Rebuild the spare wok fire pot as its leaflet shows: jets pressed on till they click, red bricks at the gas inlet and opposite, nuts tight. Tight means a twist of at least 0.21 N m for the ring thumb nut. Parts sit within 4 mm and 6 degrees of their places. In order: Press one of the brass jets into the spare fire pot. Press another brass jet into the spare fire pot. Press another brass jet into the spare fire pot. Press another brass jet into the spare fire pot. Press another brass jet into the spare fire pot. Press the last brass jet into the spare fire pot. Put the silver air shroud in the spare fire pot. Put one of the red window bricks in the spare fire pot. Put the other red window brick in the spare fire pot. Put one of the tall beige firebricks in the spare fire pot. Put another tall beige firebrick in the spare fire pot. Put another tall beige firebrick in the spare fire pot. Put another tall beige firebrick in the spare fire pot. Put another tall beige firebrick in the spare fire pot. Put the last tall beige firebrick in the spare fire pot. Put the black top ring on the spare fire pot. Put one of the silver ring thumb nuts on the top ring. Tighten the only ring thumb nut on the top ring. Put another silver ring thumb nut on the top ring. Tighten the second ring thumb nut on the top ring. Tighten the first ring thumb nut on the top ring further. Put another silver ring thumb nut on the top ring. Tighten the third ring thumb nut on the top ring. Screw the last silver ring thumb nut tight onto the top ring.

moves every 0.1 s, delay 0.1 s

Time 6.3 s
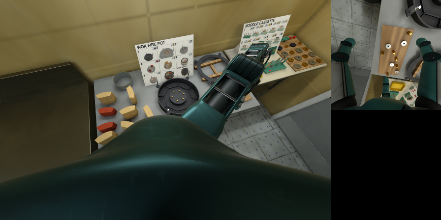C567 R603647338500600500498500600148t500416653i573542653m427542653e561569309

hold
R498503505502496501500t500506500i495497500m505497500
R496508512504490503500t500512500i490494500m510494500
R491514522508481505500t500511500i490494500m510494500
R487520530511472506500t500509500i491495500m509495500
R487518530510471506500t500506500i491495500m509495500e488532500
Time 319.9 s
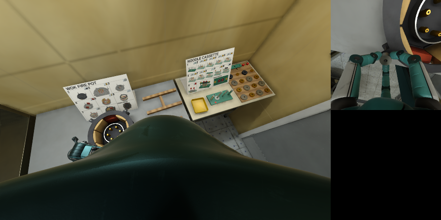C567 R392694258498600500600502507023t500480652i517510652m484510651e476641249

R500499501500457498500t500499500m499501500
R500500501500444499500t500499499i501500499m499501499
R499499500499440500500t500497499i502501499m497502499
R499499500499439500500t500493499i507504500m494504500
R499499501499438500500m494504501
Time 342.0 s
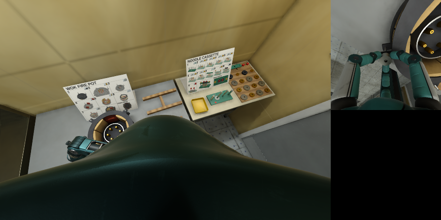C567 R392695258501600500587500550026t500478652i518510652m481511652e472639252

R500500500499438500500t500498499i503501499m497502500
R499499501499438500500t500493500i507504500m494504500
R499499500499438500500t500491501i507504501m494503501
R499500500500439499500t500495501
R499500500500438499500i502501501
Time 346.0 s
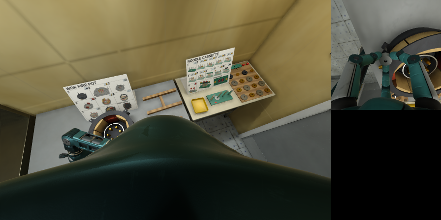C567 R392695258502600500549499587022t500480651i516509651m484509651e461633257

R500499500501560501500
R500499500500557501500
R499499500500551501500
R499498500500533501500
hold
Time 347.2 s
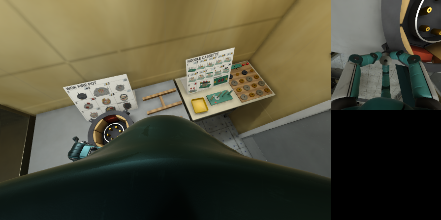C567 R392695258500600499600500503022t500480651i517510651m483510651e475640249

R500499501500469500500t500499500
R500500501500454500500t500499499i501501499m499500499
R500500500500444500500t500498499i501501499m499501499
R500500500500439500500t500495500i505503500m495503500
R500500500500438499500t500493501i506504501m493504501
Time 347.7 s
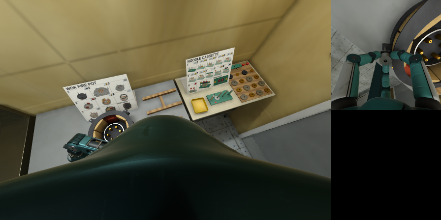C567 R392695258500600501574500567029t500476651i519511651m481511651e470638253

R500500500499438499500
R500500499499438499500t500497501i503502501
R500500499499439499500
R500499499500438499500
R501499499500440499500t500502500i499499500m501499500
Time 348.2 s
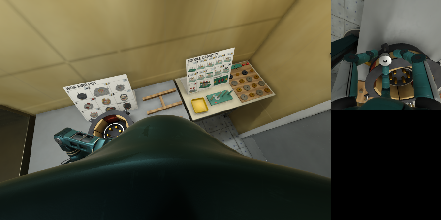C567 R391695258500600501473499596042t500470653i525514652m474515652e452626259

R501499499499463499500t500507500i494496500m506496500
R501499499500493499500t500512500i490494500m510494500
R501500500500524499500t500512500i490494500m510494500
R501500501500547500500t500504499i497498499m504498499
R501500502500559500500t500510494i488493492m513492492
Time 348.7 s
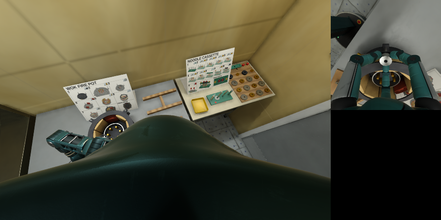C567 R392695258501600500453500588025t500479654i517510653m481511654e444619259

R501501501500562500500t500521487i475485481m526485481
R501500501500562500500t500528482i466481473m533481474
R501499500500563501500
R501499500500563501500t500526484i468482475
R502498500500562501500
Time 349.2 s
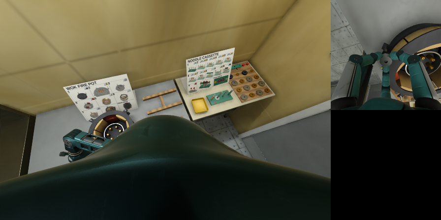C567 R392695258502600500548499588021t500481651i516509651m483510651e464634256

R502498500500559501500
R502499500501556501500
R501498500501540501500t500513494i482490490m518490490
R501498499501514501500t500499500i500500501m501500500
R501499500501486501500i501500500m499500500
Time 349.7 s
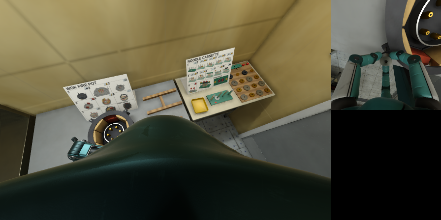C567 R392695258501600499600499508022t500481651i517510651m483510652e474640250

R501499500500462500500t500499500i501500500m499501500
R501500500500448500500t500499499i501501499m499501499
R500500500500441500500t500499499i502501499m498501499
R499500500500439500500t500494500i506504500m494503500
R499499500499439500500t500492501i507504501
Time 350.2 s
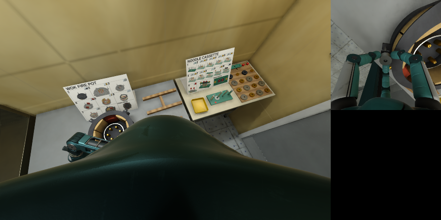C567 R392695258501600501566499575029t500477651i520511651m480512651e469637254

R499499501499439500500t500495501m495503501
R499499501500438500500
R499499500500438500500
R500500500500439499500
R500499499500450499500t500504500i497498500m503498500
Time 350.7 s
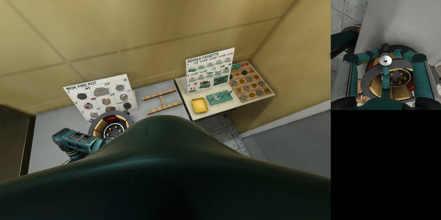C567 R392695258500600500462499593043t500470652i526515652m474515652e450625259

R500499499500477499500t500509500i492495500m508495500
R500499500500508500500t500512500i490494500m510494500
R500500501500537500500t500512500i490494500m510494500
R501500501500554500500t500502499i497498498m504498498
R501501501500561500500t500512493i486492491m517490490
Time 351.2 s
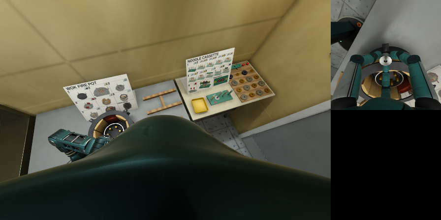C567 R392695258500600500453500588025t500479653i517510653m481511653e446621259

R501501500500562500500t500523486i473484480m528484479
R500500500500563500500t500529482i467481474m533481474
R500500500500563501500
R500499501501563501500t500527484
R500499501501561501500t500526484
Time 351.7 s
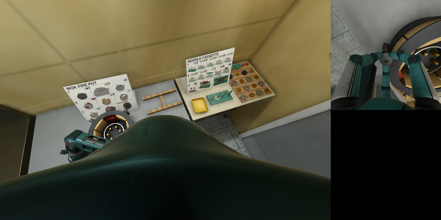C567 R392696258501600500566499575021t500481651i517510651m484509651e465635256

R500499501500557501500m531482476
R500499501500551501500
R500499501501532501500
R500499501501513501500
Rt500524486i470482478m529483479
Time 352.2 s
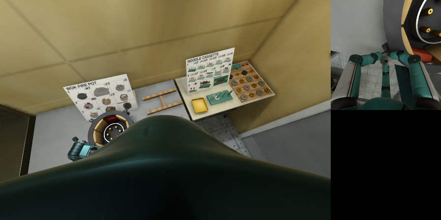C567 R392696258500600499600500504021t500481651i517510651m484509651e474640250

Rt500525485i469481476m530483477
Rt500526484i467481475m532482476
hold
Rt500520489i474485483m525486484
R501498501t500507497i490494496m509495496
Rt500499500i500500501m499500500
R500498501t500499500i501500500
R500497501t500499499i501501499m499500499
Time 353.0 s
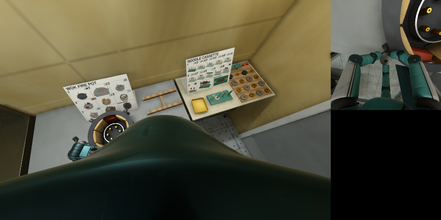C567 R392695258500600499600500503024t500480652i518510652m482510652e475640249

R501496500500498500500t500499499i502501499m499500499
R501493500500496500500t500495500i505503500m496502500
R501488500500495500500t500491501i506504501m493504501
R500484500500495500500m494503501
R500484500t500496501
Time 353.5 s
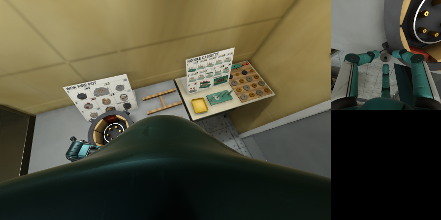C567 R392691258500600500600500508039t500472652i524514652m476514652e474640250

R501485500i502501500
R504483502
R509480504500501500500t500498500i503502500m498501500
R519480507500502500500
R528484510500503499500m498501500
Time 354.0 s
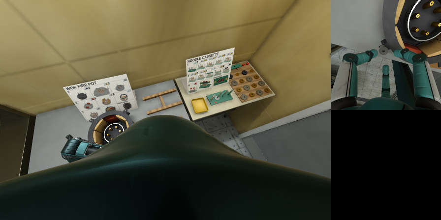C567 R394682259499600500600501509045t500469653i527516652m473515652e475640250

R539492514500504499500
R546500517500505499500
R550505519500506499500
R552507519500506500500
R552507519500505500500
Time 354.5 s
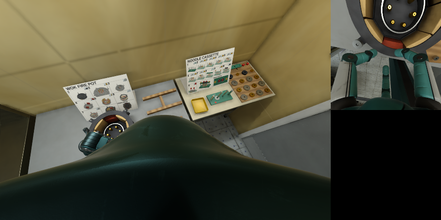C567 R416680267500600500600500500048t500468653i528516652m472516652e491644249

R552507519500505499500
R552507520500506499500
R552508520500506499500
R551508519500505499500
R552507519501505499500
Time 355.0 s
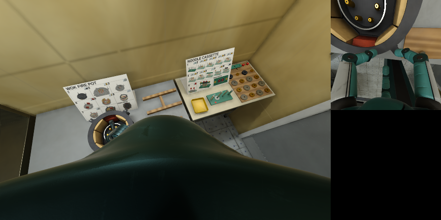C567 R443684278499600499600500491048t500468653i528516652m472516652e511645240

R552507520501506499500
R552507520500506499500
R551507519500505499500
R551507520501505499500
R552508520501506499500
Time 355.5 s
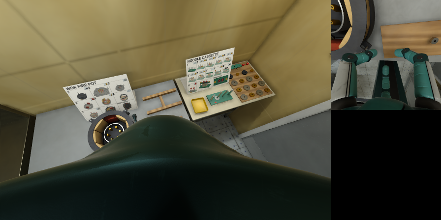C567 R467687287499600499598501482048t500468653i528516652m472516652e513643226

R552508520500506499500
R552508521500505499500
R552507521500505498500
R553507521500505498500
R552509520499505498500
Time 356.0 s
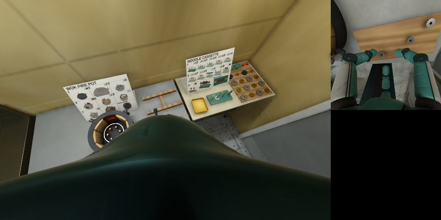C567 R497691298499600500596501471048t500468653i528516652m472516652e501644228

R545513518499505499500
R538517515500504499500
R528524511500503499500
R519529507
R509530503500501499500
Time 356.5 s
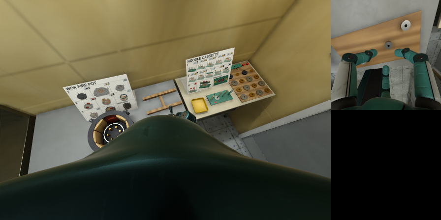C567 R517700305499600499593501464048t500468653i528516652m472516652e502645240

R503527501
R500520500
R500513500
R500506500
hold
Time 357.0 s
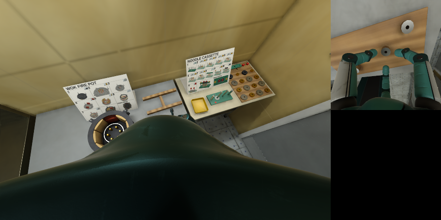C567 R518711306500600500593500464048t500468653i528516652m472516652e503645242

hold
R500500500
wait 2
R500505500
R500511500
R500518500500500499500
R499522500t500503500i498499500m502499500
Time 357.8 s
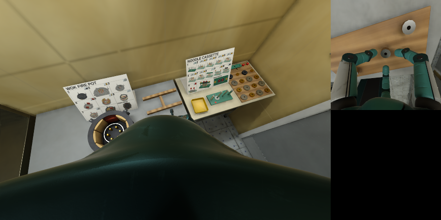C567 R518714306500600500593500464048t500468653i528516652m472516652e503645243

R499519500t500509500i493496500m507496500
R500512500t500512500i490494500m510494500
R500505500t500512500i490494500m510494500
R500502500t500511500i489494500m511494500
Rt500503498i496498498m504498498
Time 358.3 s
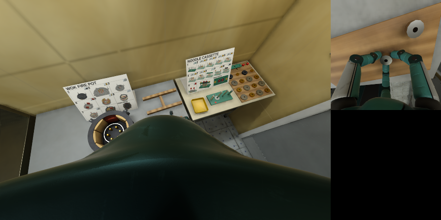C567 R518721306501600500593499464026t500480653i519511653m481511653e504645244

R500500500t500513492i483490489m517490489
R499497500t500524484i470483477m530483477
R497491501500498500500t500528482i466481473m534480473
R490486504500495500500i468481475
R482482506500491500500t500526484
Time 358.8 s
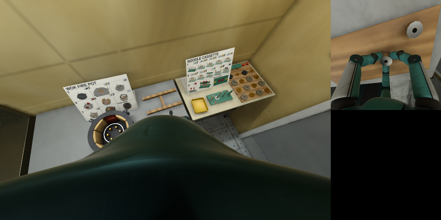C567 R517719306501600500594499465021t500482651i517510651m482510652e503645243

R472479509500487500500
R464478512500483501500
R457480515500479501500
R453482517500477501500
R451482518500476500500
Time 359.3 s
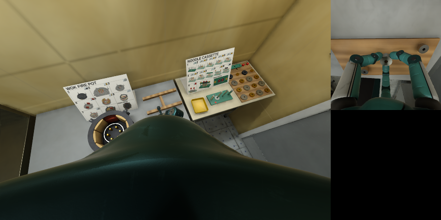C567 R500709312501600500600499494021t500482651i517510651m482510652e504645245

R450482518499476501500
R450482518499476501500
R450482518500476501500
R450482517500476501500
R450482517499476501500
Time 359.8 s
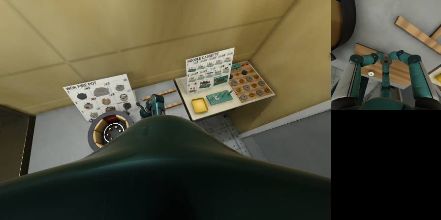C567 R474700321501600500593499536021t500483651i517510651m482510652e502644260

R450482518499476501500
R451482518500476501500
R451482518500476501500
R451483517500476501500
R454486516500478501500
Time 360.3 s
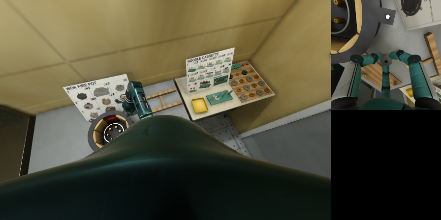C567 R448690330501600500569499572021t500483651i517510651m482510652e489636280

R460491514500480500500
R469496511500485500500t500525485i468483475m534480472
R477499508500489501500
R487503504500493501500i468483476
R494504502
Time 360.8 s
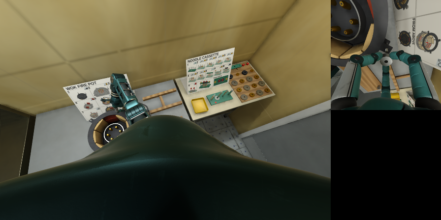C567 R431688336501600500546500589021t500483651i517510651m482510652e474622295

R499504500
R501501500500500500500i468483476
Ri468483476
Ri468483476
Ri468483476
R500500500i468483476
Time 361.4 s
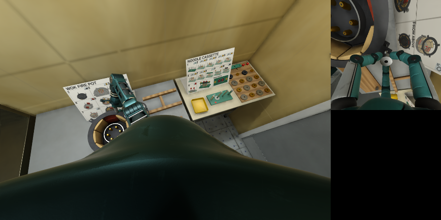C567 R430689336501600500544500590021t500483651i517510651m482510652e472620297

Ri468483476
Ri468483477
Ri468483477
Ri468483477
Ri468484477
R499502500500500499500i468484477
R499505500500500498500i468484477
R499509499500500498500i468484477
R499511499t499524486i468484477
R499510500i468484476m535480471
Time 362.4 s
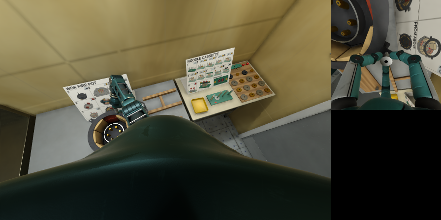C567 R430692336503600500544499590021t500483651i517510651m482510652e471619298

R500507501500501500500i468484476
R500503500500505500500i468484477
R500501500500512500500i468484477m534480472
R500502501500531500500i468484477m534480472
R500502501500550500500t499524486i468484477m534480472
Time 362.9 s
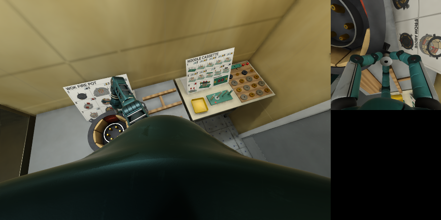C567 R430694336503600499555499583021t500483651i516510651m482510652e471619298

R501501501501560500500t499524486i468484477m534480472
R501502501501562500500t499524486i468484477m534480472
R501502501500562500500t499524486i468484477m535479471
R501502501500562501500t499524486i468485477m534480472
R502502500501560501500t499524486i468485477m534480472
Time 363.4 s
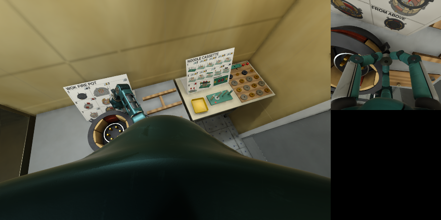C567 R430694337502600497600498493021t500483651i516510651m482510651e481633283

R502501500501556500500t499524486i468485477m534480472
R501501500501538500500t499524486i468485477m535479471
R500501500501517500500t499524486i468485477m535479471
Rt499524486i467485477m534479472
R500501500500501500500t499524486i467485477
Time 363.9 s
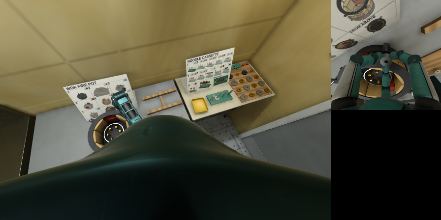C567 R430694337499600497574499433021t500483651i517510651m482510651e483638273

Rt499524486i468485477
Rt499524486i468485477
R500501500500499500500t499521489i472487482m531482477
R500500499501493499500t500509496i487494494m514492493
R500498498502485499500t500499500i500500501m500500501
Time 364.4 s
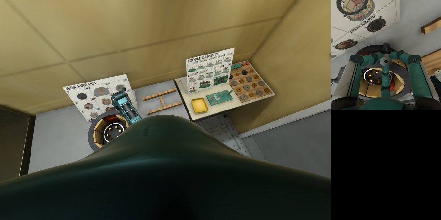C567 R430694337499600498575499434021t500483651i517510651m482510651e483638273

R501498498502470499500i501500500m499500500
R501499498500455500500t500499499i501500499m499501499
R501500499500445500500t500499499i501501499m498501499
R500500500500441500500t500497500i503502500m496502500
R500499501500439500500t500494500i506504501m495503501
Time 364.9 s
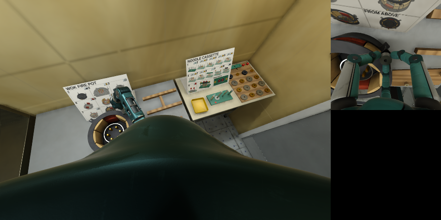C567 R430694336501600500600499498028t500478651i519511651m480512651e483636278

R499498502499438501500t500492501m495503501
R499499501499439500500t500495501
R500499501499439500500t500499501i501500501m500500501
R500499500499458500500t500506500i495497500m506497500
R499499500499490500500t500512500i490494500m511494500
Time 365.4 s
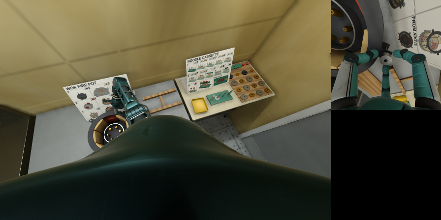C567 R430694336500600500549500587041t500471653i525514653m475514653e474622295

R500501500500522499500t500512500i489494500m511494500
R501500500500546500500t500504500i498499500m502499499
R501500499500558500500t500508495i490494493m513493492
R501501499500562500500t500519488i476486482m526485481
R500501500501562500500t500528481i466480472m534480472
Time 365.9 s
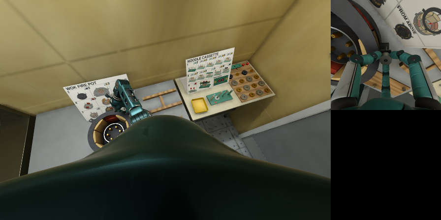C567 R430694336501600499589499545024t500480652i517510652m483510652e478628290

R500499500501563500500t500527483i468481475m533481475
R500499500501560501500
R500499500501557501500m532481476
R499498500502544500500t500517492i480488488m521488488
R499498501502516500500t500503499i496498499m504498499
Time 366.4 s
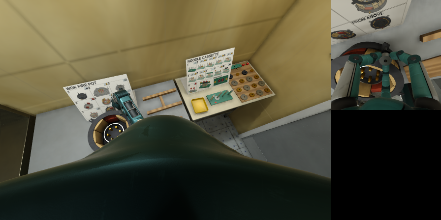C567 R430694336500600498583499444021t500480651i516509651m484509651e484638274

R499498501501487500500t500499500i501500500m499500500
R500498500500462500500t500499500
R500499501500447500500t500499499i501500499m499501499
R500500501500440500500t500498499i501501499m498501499
R500500500500439500500t500494500i505503500m493504500
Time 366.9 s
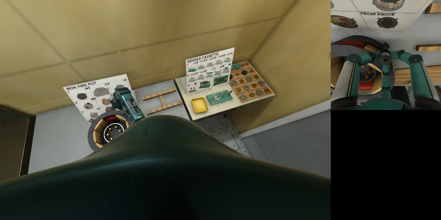C567 R430694336501600500599499488027t500477651i519511651m482511651e483636277

R500500500499438500500t500493501i506504501m493504501
R499499501499438500500t500496501
R500499501499438500500
R500500500499448500500t500503501i498499501m502499501
R500500499499477500500t500508500i492495500m508496500
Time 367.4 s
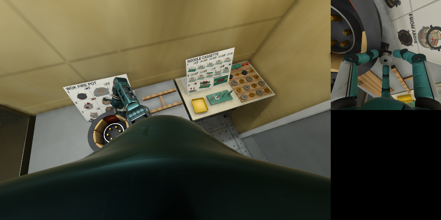C567 R430694336501600500555499583041t500471652i525514652m475515652e475624294

R500500499499510500500t500512500i490494500m510494500
R501501500500538500500t500512500i489494500m511494500
R501500500500554500500t500503498i495497497m505497497
R501500500500561500500t500514492i482490488m519489488
R501501500500562500500t500525484i470483476m531482476
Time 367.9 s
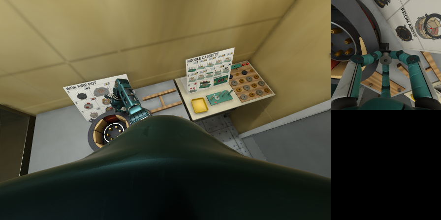C567 R430694336501600499585500552025t500479653i517510653m482511653e477627291

R500500500501562500500t500528482i467481473m533481474
R500499499501562500500i468481475
R500499499501558501500
R500499500501551501500t500522488i473484482m526485482
R499498500t500509496i489494494m511494494
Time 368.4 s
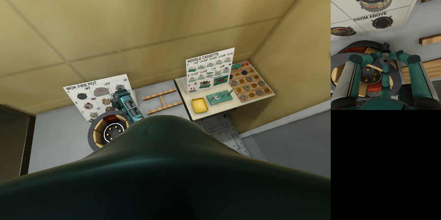C567 R430694336500600499587499450022t500480651i516509651m483510651e484637275

R499498500501499500500t500499500i500500501m500500501
R500498500501471500500t500499500i501500500m499500500
R500499500500454500500t500498500i501500500m499501500
R500500501500444500500t500498500i501500499m499501499
R500500501500440500500t500496500i504502499m496503500
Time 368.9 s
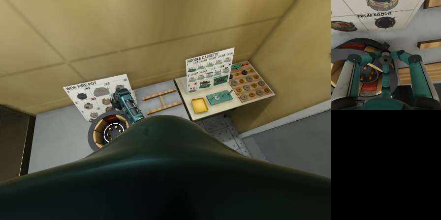C567 R430694336500600500598500478028t500477652i519511652m481511652e483637276

R500500501500439500500t500493500i507504499m494503500
R500500500499438500500t500495501i506503501m495503501
R500500500499438500500m496502501
R500499500499440500500m500500501
R500499500499462500500t500506500i495497500m506497500
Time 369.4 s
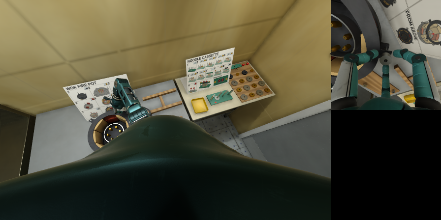C567 R430694336500600500564500577041t500471653i525515652m475514652e476625292

R499500500499493500500t500512500i490494500m511494500
R500501500500525499500t500513500i489494500m511494500
R501500500501547499500t500506499i494497499m502499499
R501500499501559500500t500509495i490494494m513492492
R501501500500562501500t500520488i477487483m527485481
